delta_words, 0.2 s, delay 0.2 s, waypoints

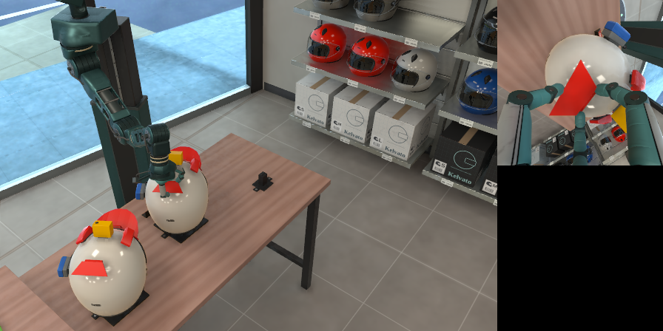R -302 1132 1316, 3 91 41, 6 -41 91, 56, tips 0 -37 152, 31 18 152, -30 18 152. Base. Camera 1424, -1 62 78, 100 1 0

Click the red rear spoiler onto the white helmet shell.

R down 1 away 1 tipaway 0 open 13t500493500i507504500m491505500 B500500500
